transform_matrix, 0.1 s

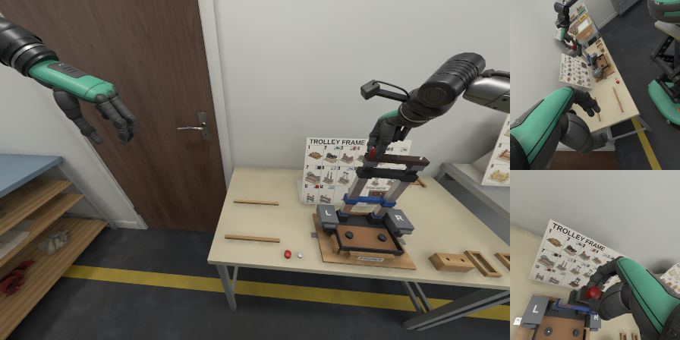R 548 -286 1122, 0 1 -100, 96 -29 0, 14, tips 9 33 123, 25 59 125, 6 65 125, -10 43 56, -22 42 51. L 408 335 1211, 0 0 -100, -17 99 0, 38, tips 15 -20 125, 24 -73 125, 7 -74 126, -10 -40 66, -21 -39 60. Base. Head 5 35. Camera 117 9 1374, 78 7 -62, 9 -100 -1
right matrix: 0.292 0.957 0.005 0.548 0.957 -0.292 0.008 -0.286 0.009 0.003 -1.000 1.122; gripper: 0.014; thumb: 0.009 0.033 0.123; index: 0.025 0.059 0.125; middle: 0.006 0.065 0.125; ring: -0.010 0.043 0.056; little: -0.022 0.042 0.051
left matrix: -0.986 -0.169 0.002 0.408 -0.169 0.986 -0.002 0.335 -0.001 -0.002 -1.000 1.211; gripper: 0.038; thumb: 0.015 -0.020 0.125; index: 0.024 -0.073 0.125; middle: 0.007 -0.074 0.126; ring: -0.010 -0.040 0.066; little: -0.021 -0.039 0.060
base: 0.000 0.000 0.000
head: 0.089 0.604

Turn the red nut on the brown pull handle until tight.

right matrix: 0.299 0.954 0.001 0.548 0.954 -0.299 0.007 -0.288 0.007 -0.001 -1.000 1.121; gripper: 0.015; thumb: 0.009 0.032 0.123; index: 0.025 0.060 0.125; middle: 0.006 0.066 0.125; little: -0.021 0.042 0.051
left ring: -0.010 -0.040 0.065
